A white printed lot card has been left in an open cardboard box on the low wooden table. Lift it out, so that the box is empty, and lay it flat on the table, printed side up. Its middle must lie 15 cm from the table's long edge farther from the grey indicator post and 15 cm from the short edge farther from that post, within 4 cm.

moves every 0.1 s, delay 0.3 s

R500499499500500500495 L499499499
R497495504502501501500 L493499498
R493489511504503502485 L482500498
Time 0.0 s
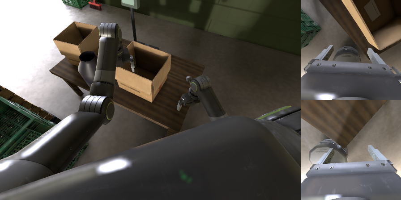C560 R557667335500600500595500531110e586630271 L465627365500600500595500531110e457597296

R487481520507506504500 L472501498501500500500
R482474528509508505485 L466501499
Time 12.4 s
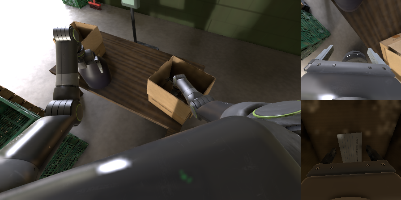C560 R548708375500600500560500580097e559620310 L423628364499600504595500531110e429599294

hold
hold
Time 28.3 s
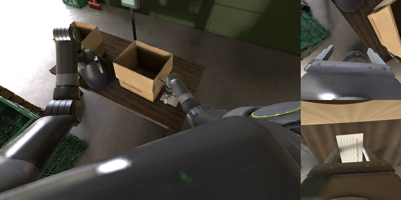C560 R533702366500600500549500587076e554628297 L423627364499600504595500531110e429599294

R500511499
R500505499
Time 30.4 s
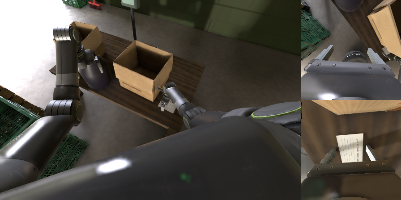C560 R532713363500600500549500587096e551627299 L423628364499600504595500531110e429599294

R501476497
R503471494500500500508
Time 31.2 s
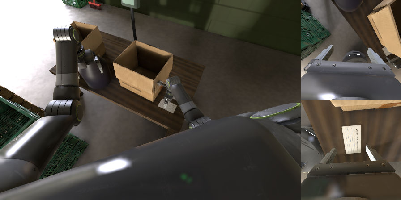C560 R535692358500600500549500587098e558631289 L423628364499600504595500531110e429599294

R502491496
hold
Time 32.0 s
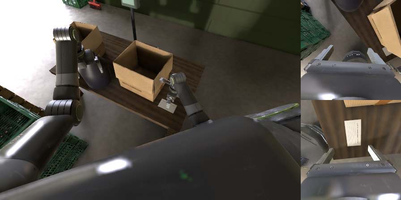C560 R538683355500600500549500587110e562632285 L423628364499600504595500531110e429599294

hold
hold
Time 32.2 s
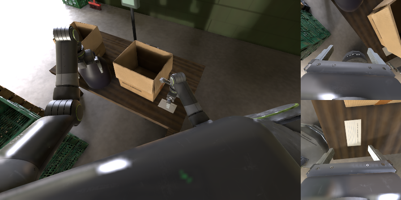C560 R538683355500600500549500587110e562632285 L423628364499600504595500531110e429599294

hold
hold
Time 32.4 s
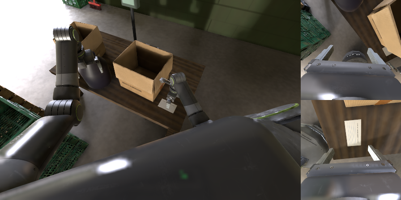C560 R538683355500600500549500587110e562632285 L423628364499600504595500531110e429599294

hold
hold
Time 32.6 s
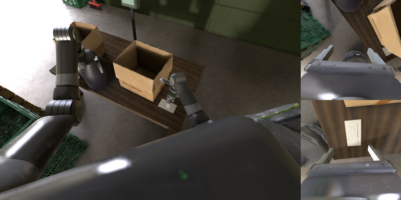C560 R538683355500600500549500587110e562632285 L423628364499600504595500531110e429599294

done
